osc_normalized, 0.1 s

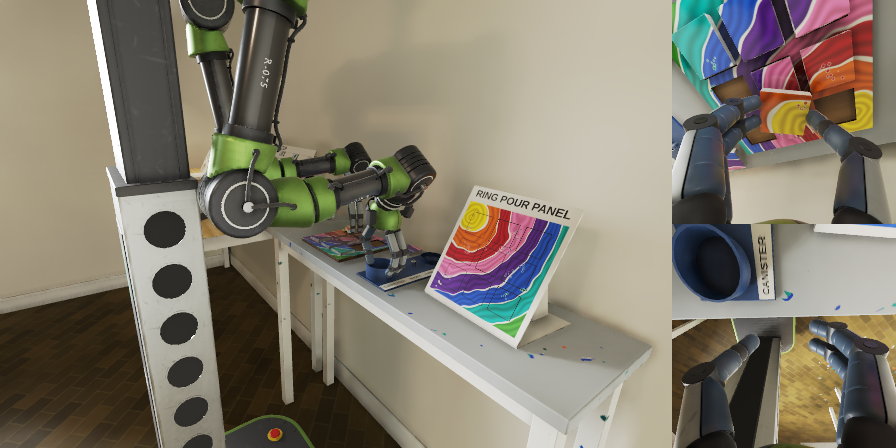R 313 -165 87, 0 0 -100, 6 -100 0, 55, tips 0 -37 145, 12 36 147, -12 36 147. L 487 172 59, 0 -7 -100, 45 89 -7, 47, tips 0 33 145, 12 -32 147, -12 -32 147. Base. Camera -198 -737 420, 53 79 -30, 83 -56 0

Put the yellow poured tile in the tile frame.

[0.000, 0.000, 0.000, 0.000, 0.000, 0.000, 0.12, 0.000, 0.000, 0.000, 0.000, 0.000, 0.000, 0.000, 0.000, 0.000, 0.054, 0.083, 0.005, -0.014, 0.007, 0.150, 0.48, 0.000, 0.000, 0.000, 0.000, 0.000, 0.000, 0.000, 0.000, 0.000, 0.000, 0.000, 0.000]
